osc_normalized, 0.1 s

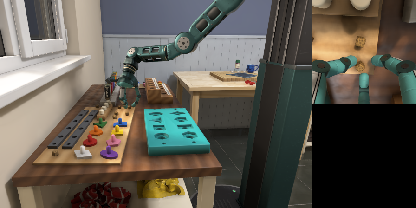R 543 -182 829, 0 0 -100, -55 -84 0, 31, tips 0 -23 152, 21 12 152, -21 12 152. Base. Camera 517 827 1154, -10 -95 -31, -99 11 1

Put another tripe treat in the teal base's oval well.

[-0.001, 0.001, -0.005, 0.000, 0.000, 0.000, 0.58, 0.000, 0.000, 0.000, 0.000, 0.000, 0.000, 0.000, 0.000, 0.000, 0.000, 0.000, 0.000]
